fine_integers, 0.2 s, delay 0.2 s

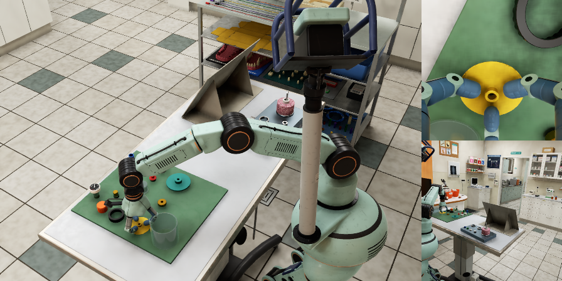R 333 579 14, 0 0 -100, 38 -92 0, 28, tips 0 -22 133, 19 11 133, -19 11 133. Base. Camera -574 1036 1225, 58 -50 -64, -66 -75 0
33303,57871,1353,30767,6151,-59,2843,0,-2199,13300,1935,1145,13281,-1927,1097,13300,0,0,0

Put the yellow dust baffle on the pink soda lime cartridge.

33298,57877,764,30766,6150,-60,2855,0,-2195,13308,1979,1144,13285,-2003,1154,13292,-3,13,0
